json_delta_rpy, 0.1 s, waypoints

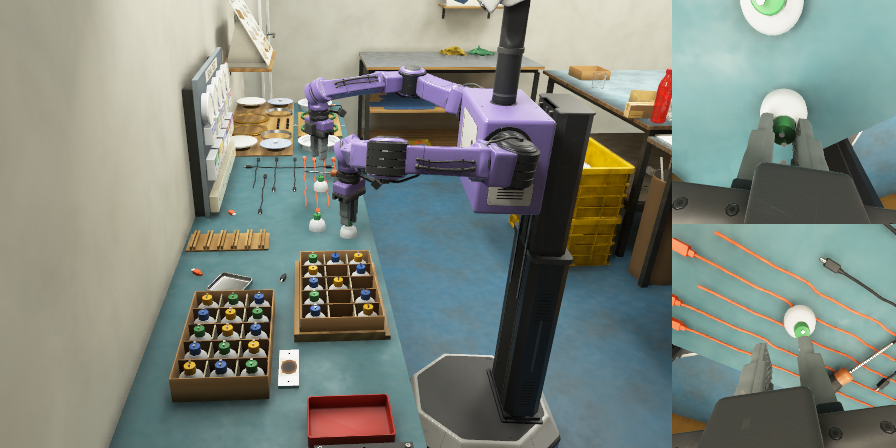R 552 -331 142, 0 0 -100, 71 -71 0, 27. L 445 -23 53, 0 0 -100, -60 -80 0, 21. Base. Camera 422 1488 778, 4 -90 -44, -100 -4 1

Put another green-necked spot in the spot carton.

{"right": {"position": {"x": -0.1, "y": -0.3, "z": 0.0}, "rotation": {"roll": 0.2, "pitch": 0.0, "yaw": 0.5}}, "left": {"position": {"x": -0.4, "y": 0.9, "z": 28.3}, "rotation": {"roll": -0.1, "pitch": 0.1, "yaw": 0.0}, "grip": 0.18}, "base": {"forward": -0.2, "left": 0.0, "turn_left": -0.1}}
